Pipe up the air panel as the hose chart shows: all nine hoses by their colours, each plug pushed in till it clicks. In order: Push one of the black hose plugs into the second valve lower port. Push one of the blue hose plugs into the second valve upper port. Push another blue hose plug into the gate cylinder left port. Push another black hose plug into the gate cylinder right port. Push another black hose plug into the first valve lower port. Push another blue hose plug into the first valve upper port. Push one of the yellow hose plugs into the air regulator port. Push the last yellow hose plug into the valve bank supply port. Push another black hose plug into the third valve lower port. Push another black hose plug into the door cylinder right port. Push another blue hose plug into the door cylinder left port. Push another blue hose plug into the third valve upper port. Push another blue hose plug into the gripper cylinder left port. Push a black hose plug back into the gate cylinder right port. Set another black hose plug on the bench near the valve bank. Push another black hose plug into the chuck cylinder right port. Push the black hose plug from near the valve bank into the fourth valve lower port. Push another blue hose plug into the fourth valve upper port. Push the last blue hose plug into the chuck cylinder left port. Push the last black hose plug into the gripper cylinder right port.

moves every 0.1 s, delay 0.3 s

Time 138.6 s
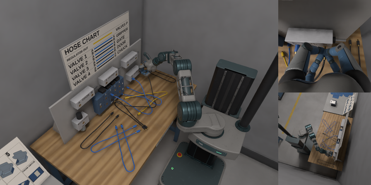C543 R512756584442575533581547536008t500489651i505500648m500516654r485500653e569685500

R498499501
hold
hold
hold
hold
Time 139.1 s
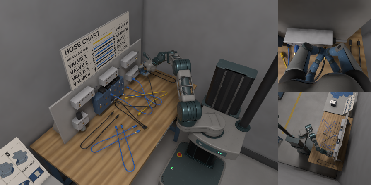C543 R511756584442575533581547536008t500489651i505500648m500516654r485500653e568685501

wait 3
R499499501502500504500
R499499501505500509500
R498498501507500511500
R497498502507500511500
R494498503505500508500
R492497505
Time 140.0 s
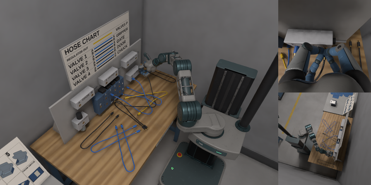C543 R511756584437569536577552537008t500489651i505500648m500516654r485500653e571686500

R492496505
hold
R495498503
hold
R497498501
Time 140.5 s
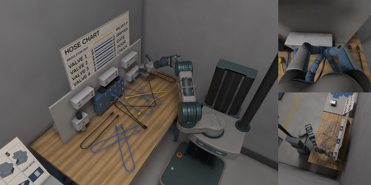C543 R510756585432562539573556539008t500489651i505500648m500516654r485500654e571688500

R499498500
hold
hold
hold
hold
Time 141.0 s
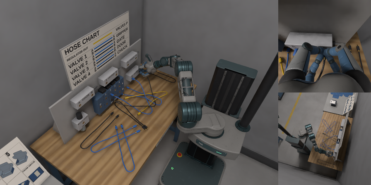C543 R510756585432562539573556540008t500489651i505500648m500516654r485500654e572687500

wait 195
R500498500i486500490m500473482r526500482
Rt500504498i495500497m500482489r517500490
R502498499t500491504i511500506m500500499r500500499
R503498498t500484506i522500509m500511503r488500503
R506498496500500501500t500484505i521500508m500513503r485500504
R506498495t500485505m500512504r484500505
R506493495t500490503i510500503m500505502r492500503
R509488494499500499500t500493502i507500502r499500501
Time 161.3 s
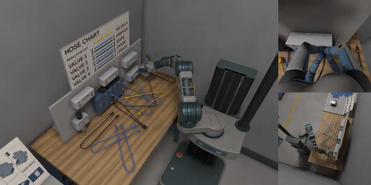C543 R511755585431561540572556540021t500480655i518500654m500521655r481500654e573687499

R515482492498503497500t500499500i502500501
R519477490497506495500t500503499r502500499
R519480487494509492500t500504499i499500499
R520487487492511490500
R522495484492512489500
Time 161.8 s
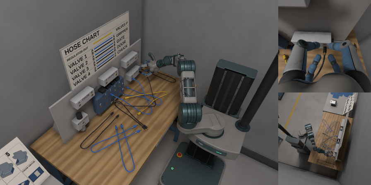C543 R517749581433563541575555537042t500468658i530500658m500529658r471500658e575680492

R524500481491513489500
R523502478490513490500
R523503478490513490500
R524504477489513490500
R524503476489513490500e497495483
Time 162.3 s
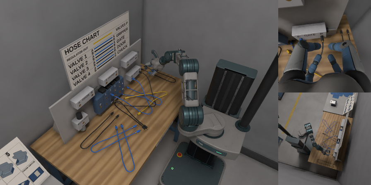C543 R529745573454578542588545513038t500471657i529500657m500529658r472500657e573670479

R523503476489513491500
R523504476489513492500
R522506477488513492500
R519508477487513492500
R515516479487513493500
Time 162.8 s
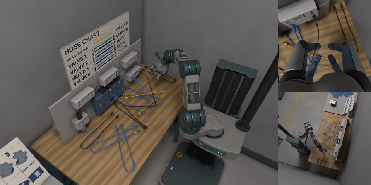C543 R544747559479592533594529481038t500471657i529500657m500529658r472500657e572666470

R511523483488512494500
R509527487491510496500
R507525490494507497500
R504517493
R502508497
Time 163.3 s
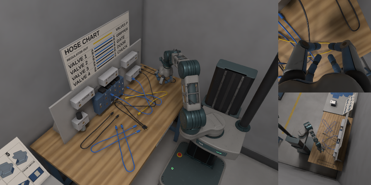C543 R551755549493598517590513458038t500471657i529500657m500529658r472500657e570667472

R501503499
hold
hold
hold
R500505498498496499500
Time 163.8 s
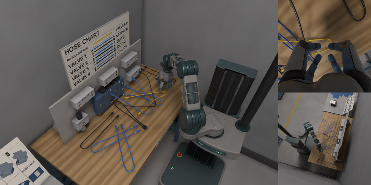C543 R553761546496599514588510454038t500471657i529500657m500529658r472500657e569668473

R501510495496492499500
R502516492495487498500
R503520489495484497500
R502522489494484497500
R502521490494485497500
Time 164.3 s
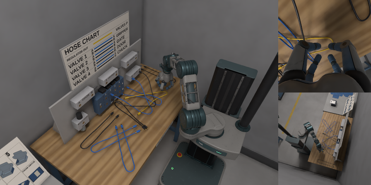C543 R553765544496600509593507464038t500471657i529500657m500529658r472500657e569670475

R502521493496489498500
R501520496498494499500
R500519498
R500516499t500506500i495500500m500493499r506500500
R500510500t500512500i489500500m500487499r512500500
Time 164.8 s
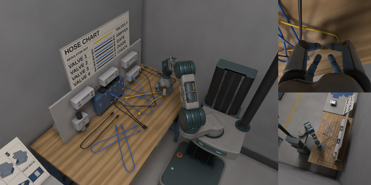C543 R554778540500600500599500486038t500471657i529500657m500529658r472500657e567674480

R500504500t500512500i489500500m500487500r512500500
R500501500t500512500i489500500m500488500r512500500
Rt500506500i496500500m500495500r505500500
R500501500t500504500i496500500m500496500r505500500
Rm500499500r501500500
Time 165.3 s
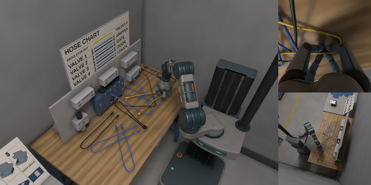C543 R554782540500600500599500486009t500486658i517500657m500514658r485500658e567676481

Rt500509495i487500494m500487493r513500493
R501501501t500516491i477500487m500476486r523500486
R502496504t500516491i477500487m500476486
R503489506t500513493i481500489m500480488r519500489
R502487506t500511494i483500490m500482489r517500490
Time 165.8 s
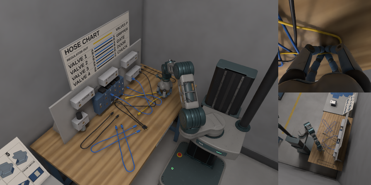C543 R554782540500600500599500486003t500490656i513500657m500511657r489500656e567676482

R502490505i484500491m500483490r516500491
R501494503t500510495i485500491m500484491r516500491
R501498501i486500492r515500492
Rt500509495
Rm500485492
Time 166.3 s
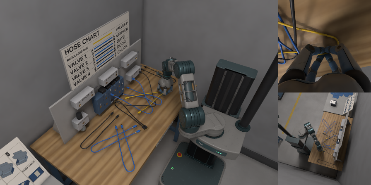C543 R555777542500600500599500486002t500490656i513500657m500511657r489500657e568675482

Ri487500492r514500492
R500499501t500509496i487500493
R502499505501499500500m500486492
R505498510502499500500
R508497517503498500500t500508496i488500494m500486493r513500493
R510496523504498501500i489500494m500487494r512500494
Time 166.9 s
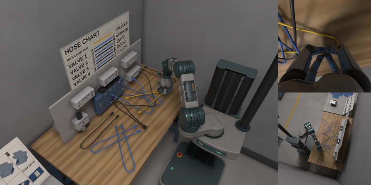C543 R556777544500600501599500487002t500490657i513500657m500511657r489500657e568675482

R513496527505498501500t500507496m500488494r511500494
R514496529505497500500i490500495m500489494
R514495529506497500500t500506497i491500496m500490495r510500495
R514495529506498501500
R514494529506498501500i492500496r509500495
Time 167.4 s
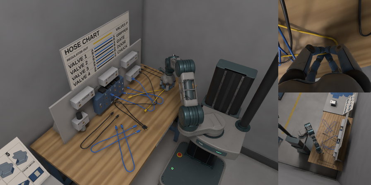C543 R562775557499600508600502491003t500490657i513500657m500511657r489500657e570676487

R513495530506497500500e506509512
R511496530506497500500m500491495r509500496
R511495529507497500500t500505497r508500496
R511495530507498499500i493500496m500491496
R510496530507498499500
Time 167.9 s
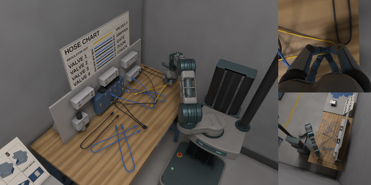C543 R569772573498598519600503496003t500490657i513500657m500511657r488500657e573680494

R509496530507497499500i492500496r509500496
R509495530508497499500t500506497i491500496m500490495r510500495
R509496528507498499500i491500495
R509497526507498499500
R507497520505498500500
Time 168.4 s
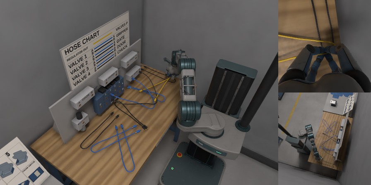C543 R574770590499595531600501501003t500490657i513500657m500511657r489500657e575683501

R504498513504499500500
R502499507r509500495
hold
hold
hold
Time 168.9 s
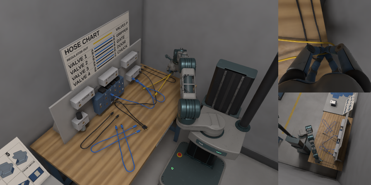C543 R577769598499593538600500503003t500490657i513500657m500511657r489500657e577685505

hold
Rr510500495
hold
R501499500
R504499502
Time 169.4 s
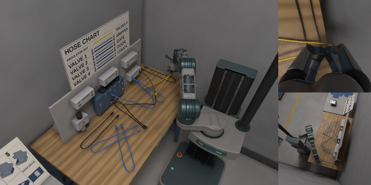C543 R577769598499593538600500503003t500490657i513500657m500511657r489500657e577685505

R508499506501500500500
R513499511502501500500
R519498514504502500500
R522497516504502500500
R523497516504502499500
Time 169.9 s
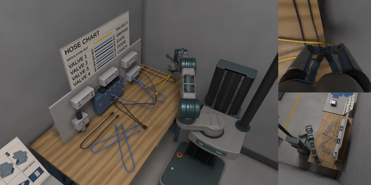C543 R580768600499592539600500503003t500490657i513500657m500511657r489500657e578686506

R523498517505502499500
R523497517505502500500
R523497516505502500500
R523498517505502499500
R522497517505502499500
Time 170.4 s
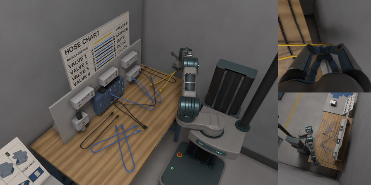C543 R592767609501589546600499499003t500490657i513500657m500511657r489500657e584688511

R522497517504501500500
R522498515504501500500
R520498514504502500500
R514498510503501500500e507507504
R509498507502501500500
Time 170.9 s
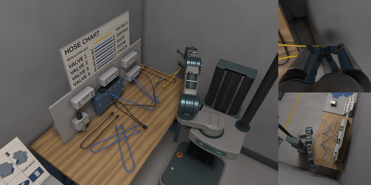C543 R605766618503585553600499496003t500490657i513500657m500511657r489500657e590691516

R504499503
R501499501501500499500
hold
hold
hold
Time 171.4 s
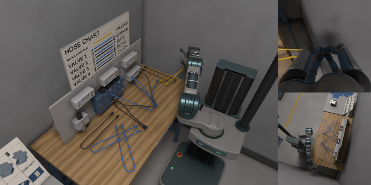C543 R609765622505583556600498494003t500490657i513500657m500511657r489500657e592693517

hold
hold
hold
hold
R499493495500498499500
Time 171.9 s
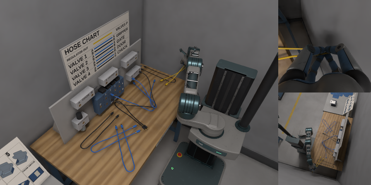C543 R609765622505583556600498494003t500490657i513500657m500511657r489500657e592693517

R497485489500495498500
R495474481501491495500
R494466474501487493500
R492460470500485492500
R493458469500485492500
R492458469500485492500
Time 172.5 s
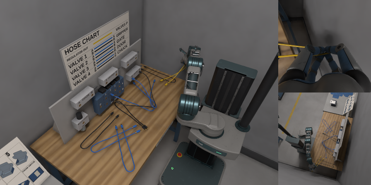C543 R607757616504582557600493504003t500490657i513500657m500511657r489500657e590685508

R492458468500485492500
R492459468500484492500
R492461469500484492500
R490468471500484492500
R488476473500484492500
